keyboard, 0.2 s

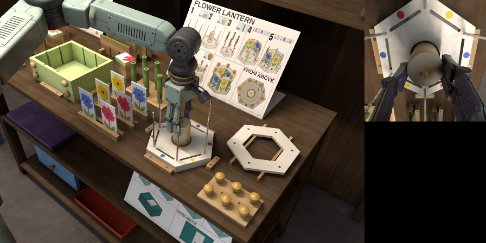R 21 616 727, 0 100 -1, -62 -1 -79, 50. Camera 701, 3 64 77, 100 -4 0

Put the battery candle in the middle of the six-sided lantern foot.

> z18
